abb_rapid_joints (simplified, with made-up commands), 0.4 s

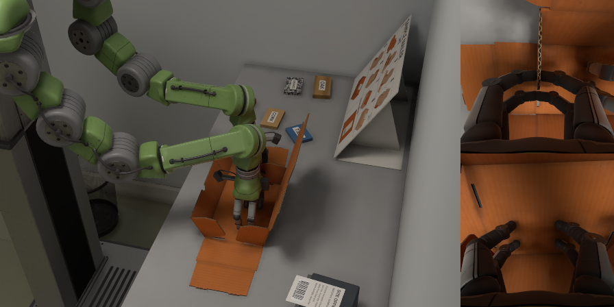R joints -20 23 4 73 136 125 65, 532 -28 16, 1 0 -100, -4 100 0, 60, tips 19 -41 146, 18 35 145, -18 38 145, -18 -40 145. L joints -13 -16 58 56 31 -106 138, 518 113 32, 20 1 -98, 4 -100 0, 0, tips 19 8 130, 18 -6 131, -18 -5 130, -18 4 129. Torso joints 726. Base. Camera 876 -1179 1253, -24 72 -65, 96 28 -4
T_ROB_R: MoveAbsJ [-20.5,23.2,4.3,73.2,136.2,124.7,64.8], v10, fine, tool0;
T_ROB_R: g_MoveTo 60.2;
T_ROB_R: Set_thumb [18.7,-40.9,145.8];
T_ROB_R: Set_index [18.4,35.2,145.0];
T_ROB_R: Set_middle [-18.4,38.5,145.4];
T_ROB_R: Set_ring [-18.4,-39.5,145.3];
T_ROB_L: MoveAbsJ [-12.5,-16.1,58.0,56.4,30.6,-105.7,138.1], v10, fine, tool0;
T_ROB_L: g_MoveTo 0.0;
T_ROB_L: Set_thumb [18.9,7.5,129.8];
T_ROB_L: Set_index [18.4,-6.1,131.2];
T_ROB_L: Set_middle [-18.4,-5.3,129.6];
T_ROB_L: Set_ring [-18.4,4.3,129.4];
Set_torso [725.9];
Set_base [0.0,0.0,0.0];

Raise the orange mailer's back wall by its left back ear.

T_ROB_R: MoveAbsJ [-20.3,23.1,3.0,72.3,138.1,121.8,66.3], v30, fine, tool0;
T_ROB_R: g_MoveTo 74.4;
T_ROB_R: Set_thumb [17.9,-45.5,146.4];
T_ROB_R: Set_index [18.4,45.1,146.8];
T_ROB_R: Set_middle [-18.4,44.6,147.2];
T_ROB_R: Set_ring [-18.4,-44.7,146.1];
T_ROB_L: MoveAbsJ [-12.6,-16.6,56.6,56.4,29.7,-103.6,137.3], v40, fine, tool0;
T_ROB_L: Set_thumb [18.6,-11.3,114.9];
T_ROB_L: Set_index [18.4,23.8,102.2];
T_ROB_L: Set_middle [-18.4,22.8,104.6];
T_ROB_L: Set_ring [-18.4,-23.6,104.6];
Set_torso [724.6];
